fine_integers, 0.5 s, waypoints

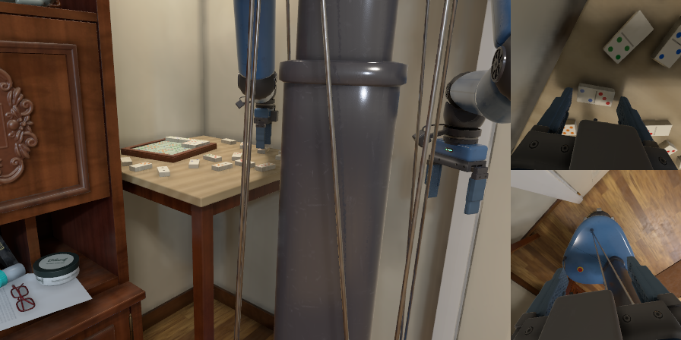R 154 -210 813, 0 0 -100, -76 -65 0, 94. L 561 336 813, 0 0 -100, -100 -5 0, 71. Base. Camera -712 -74 1078, 91 31 -26, 33 -94 2
15364,-21018,81307,-28510,13195,30,9400,56138,33566,81327,22730,-21685,-73,7119,0,0,0

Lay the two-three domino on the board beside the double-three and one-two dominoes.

15367,-21005,81312,-28509,13195,27,9400,56132,33571,80457,22699,-21653,-13,5419,1,-1,-2
